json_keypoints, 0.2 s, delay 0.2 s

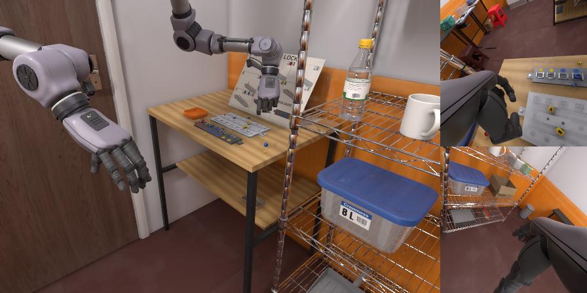R 167 -270 969, 0 0 -100, 100 0 0, 96, tips 15 -12 123, 26 105 124, 5 106 125, -16 106 122, -40 102 103. L 312 374 895, -12 24 -96, -20 94 26, 10, tips 15 -29 109, 22 -64 110, 5 -44 74, -11 -40 66, -27 -37 59. Base. Camera 524 -649 1273, -31 83 -45, 94 34 -1
{"right": {"points": [166.7, -270.4, 1089.1, 108.7, -270.2, 969.2, 224.7, -270.3, 969.1], "thumb": [15.0, -12.1, 123.1], "index": [25.9, 105.4, 124.4], "middle": [5.0, 106.4, 125.3], "ring": [-16.1, 106.2, 121.7], "little": [-39.7, 102.0, 103.2]}, "left": {"points": [326.1, 345.2, 1011.0, 309.0, 387.7, 899.1, 315.0, 359.6, 891.4], "thumb": [14.9, -29.1, 108.8], "index": [22.4, -64.1, 109.8], "middle": [5.0, -43.7, 73.9], "ring": [-11.3, -39.7, 66.1], "little": [-27.0, -37.5, 59.1]}, "base": [0.0, 0.0, 0.000]}

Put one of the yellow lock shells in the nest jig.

{"right": {"points": [166.8, -270.6, 1088.9, 108.7, -270.5, 969.0, 224.7, -270.6, 968.9], "thumb": [15.0, -12.0, 123.1], "ring": [-16.1, 106.2, 121.8]}, "left": {"points": [291.3, 375.4, 1002.3, 290.4, 409.1, 886.2, 283.1, 381.0, 881.8], "thumb": [14.9, -29.3, 108.8], "index": [22.4, -63.1, 109.8], "middle": [5.0, -43.7, 73.5], "ring": [-11.5, -39.7, 66.2], "little": [-27.3, -37.6, 58.9]}, "base": [0.1, 0.0, 0.000]}
